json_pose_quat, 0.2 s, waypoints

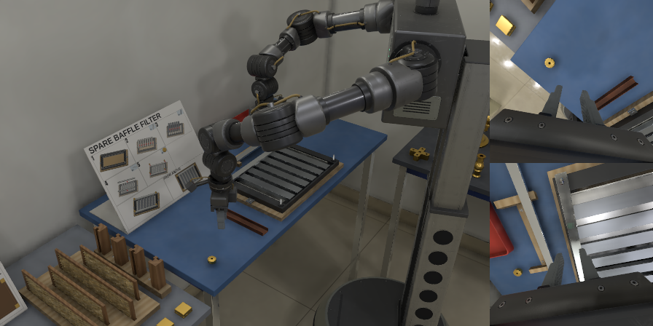R 530 -120 957, 0 0 -100, -91 40 0, 30. L 549 377 960, 0 0 -100, 17 -99 0, 35. Base. Camera 179 1545 1949, 21 -81 -54, -97 -24 -1
{"right": {"position": [0.530, -0.120, 0.957], "rotation": [0.001, -0.546, 0.838, -0.002], "gripper": 0.030}, "left": {"position": [0.549, 0.377, 0.960], "rotation": [0.001, -0.996, -0.084, 0.001], "gripper": 0.035}, "base": [0.000, 0.000, 0.000]}

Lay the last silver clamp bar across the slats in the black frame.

{"right": {"position": [0.542, -0.188, 0.955], "rotation": [0.000, -0.546, 0.838, -0.001]}}
